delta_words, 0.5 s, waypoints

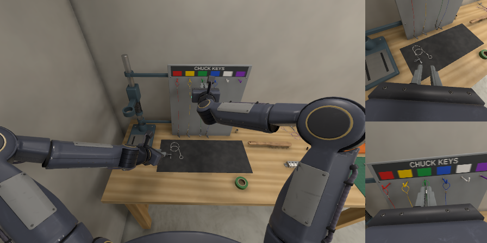R 96 374 630, 2 13 99, 100 0 -2, 5. L -102 615 428, 40 72 57, 82 0 -57, 20. Base. Head 0 44. Camera 791, 0 69 72, 100 0 0

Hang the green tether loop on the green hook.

R left 1 down 14 away 4 tipaway 12 ccw 1 close 5 E500500
